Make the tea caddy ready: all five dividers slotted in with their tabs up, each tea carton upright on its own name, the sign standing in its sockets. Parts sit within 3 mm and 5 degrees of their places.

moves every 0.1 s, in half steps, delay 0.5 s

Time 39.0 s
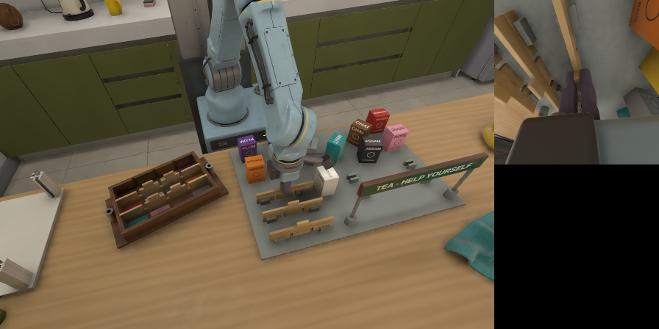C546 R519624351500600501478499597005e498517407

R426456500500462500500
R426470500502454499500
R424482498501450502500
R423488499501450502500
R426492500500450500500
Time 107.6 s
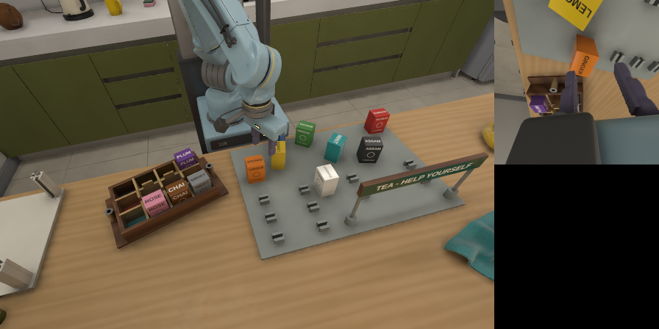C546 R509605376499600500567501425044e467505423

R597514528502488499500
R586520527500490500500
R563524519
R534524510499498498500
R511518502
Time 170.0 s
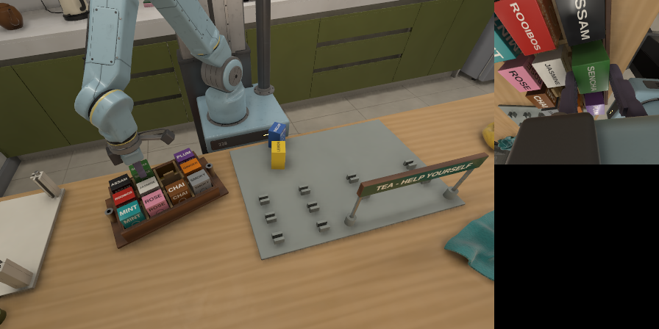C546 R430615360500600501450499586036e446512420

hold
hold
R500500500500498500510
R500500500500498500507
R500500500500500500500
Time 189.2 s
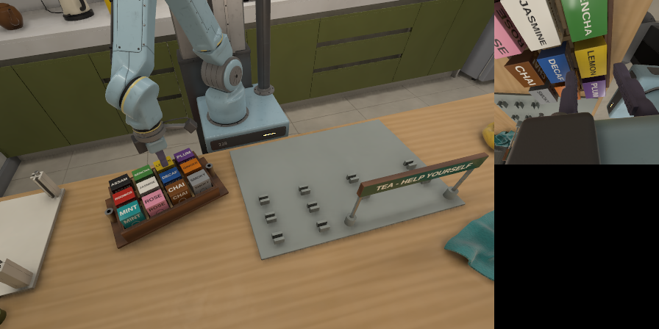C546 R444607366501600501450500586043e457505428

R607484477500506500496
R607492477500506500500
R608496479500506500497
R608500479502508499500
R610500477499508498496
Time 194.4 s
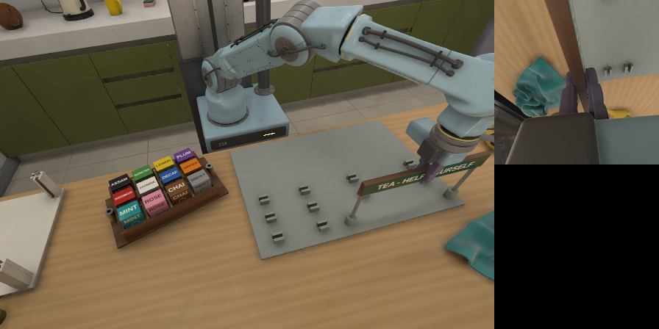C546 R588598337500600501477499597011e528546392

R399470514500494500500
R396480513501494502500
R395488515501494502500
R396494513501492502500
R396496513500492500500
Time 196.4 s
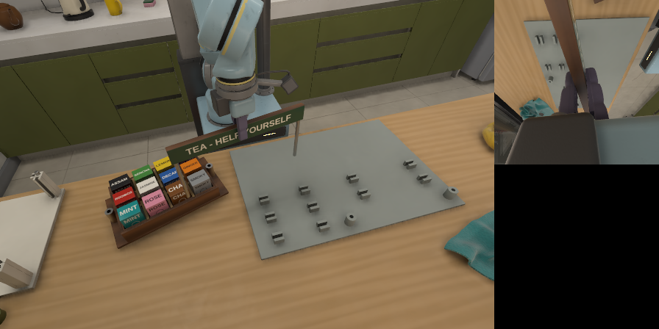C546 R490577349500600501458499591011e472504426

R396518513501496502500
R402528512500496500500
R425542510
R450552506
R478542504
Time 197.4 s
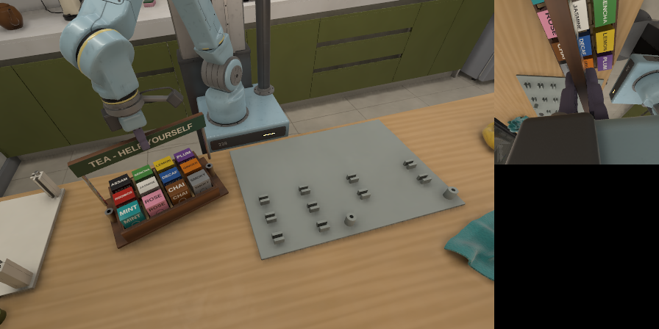C546 R441589355501600501450499587011e458505428

R502500499500498500500
hold
R500502500
hold
hold
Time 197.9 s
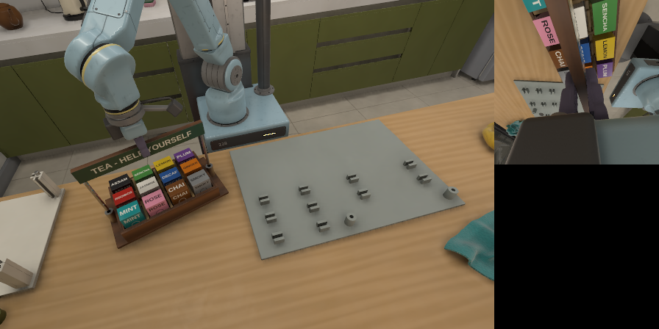C546 R441592355500600501450499587011e457505427

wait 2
R500500500
R500502500
R500506500
R500510500
R500510500
R500510500
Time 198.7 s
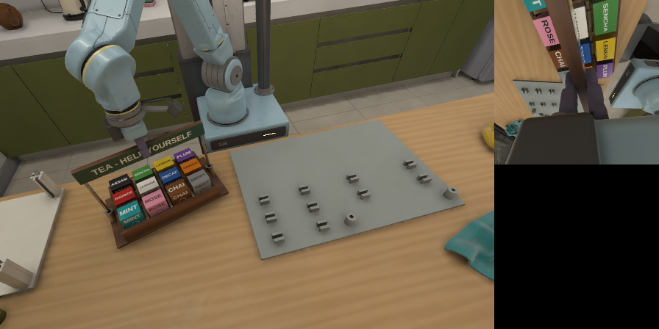C546 R441592355500600501449499586011e457505427

R500510500
R500510500
R500508500
R500508500
R500510500
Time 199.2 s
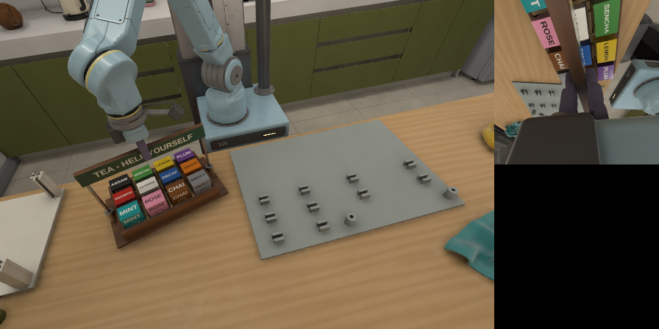C546 R441595355501600501449499586011e457506426

R501510502
R501510502
R498510501
R497510500
R500508500
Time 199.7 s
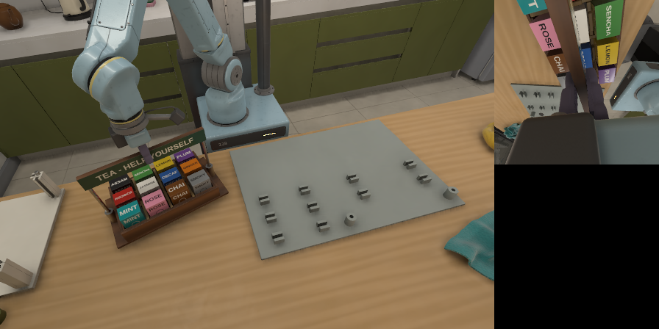C546 R441597355500600501449499586011e456507425

R500508500e492502499
R500510500
R500510500
R501508502
hold
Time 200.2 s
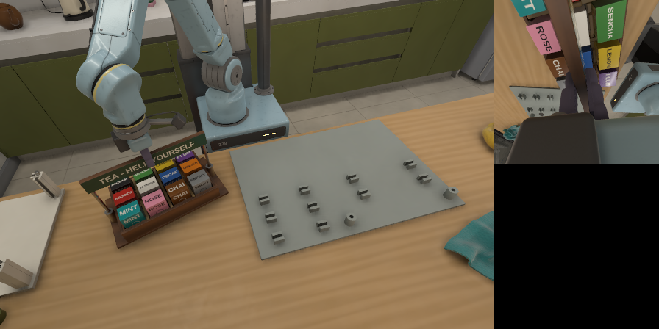C546 R441600355501600501449499586011e456507424

hold
hold
R502502499500502500510
R500502497
R500502497
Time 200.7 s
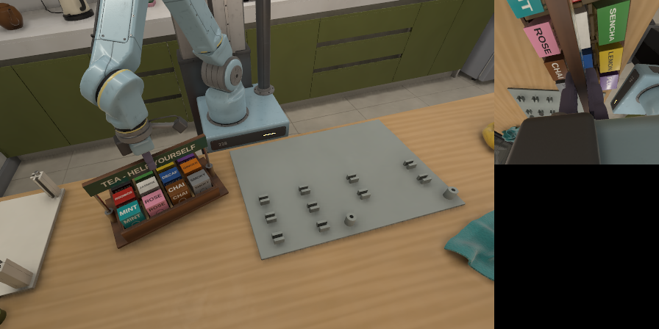C546 R441602355501600501449500586011e454508423

hold
hold
hold
hold
hold
hold
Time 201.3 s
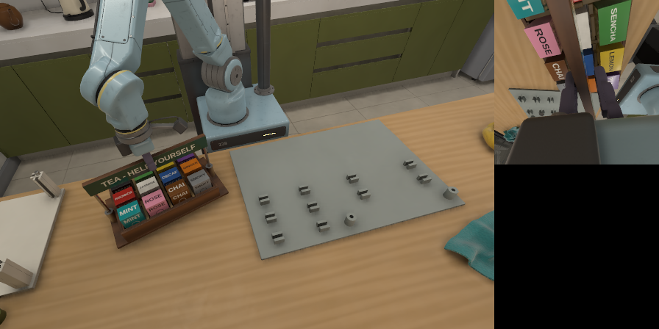C546 R441603355501600501450500587021e454508423

R502488499
R502476496
R503462498
R500450500500498500540
R503432510500500500540
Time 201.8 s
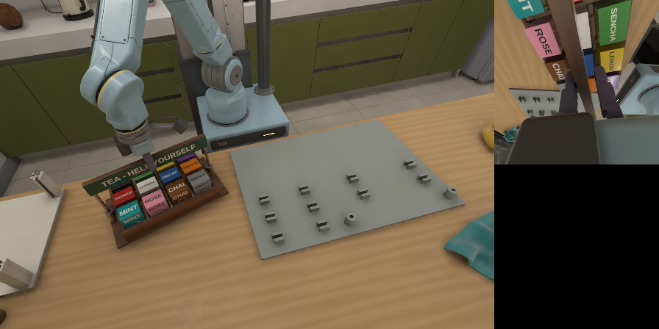C546 R441603355501600501450500587021e454508423

R506420523500500500540
R512424533501500502538
R513436538
R511454532
R506474523
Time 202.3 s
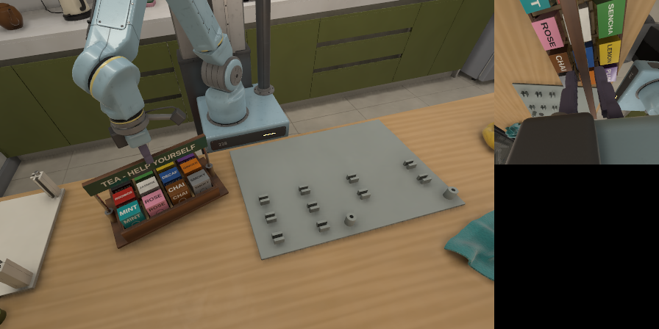C546 R441593355501600501450500586028e458505428

R503490510
hold
hold
hold
hold
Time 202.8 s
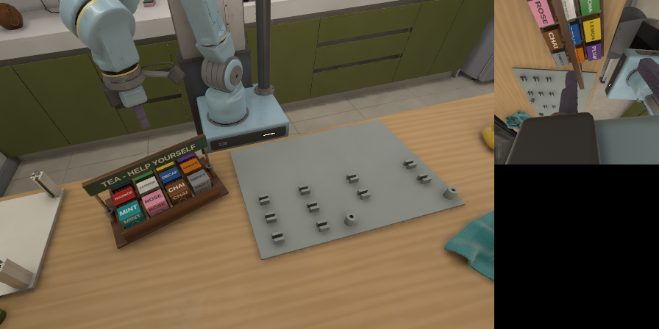C546 R444575364500600501450499587071e464501439

hold
hold
hold
hold
hold
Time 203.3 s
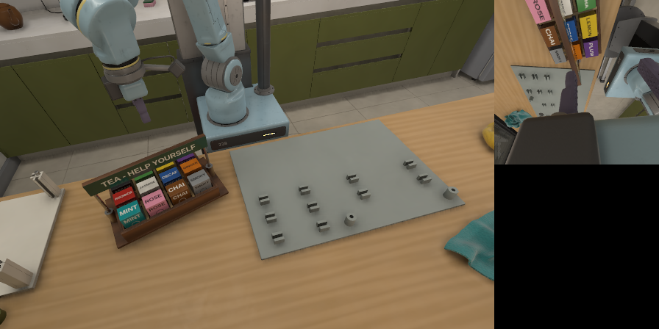C546 R444575364500600501450499587071e465500439

hold
hold
hold
hold
hold
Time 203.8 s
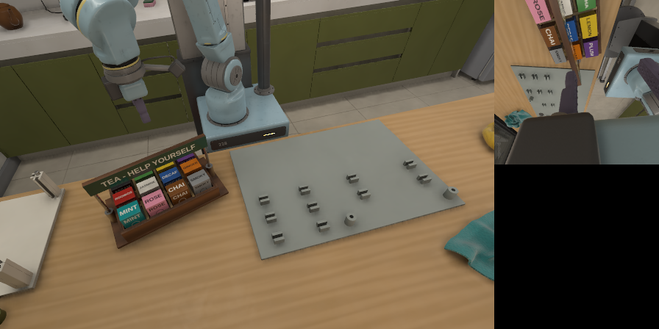C546 R444575364500600501450499587071e465500439

done
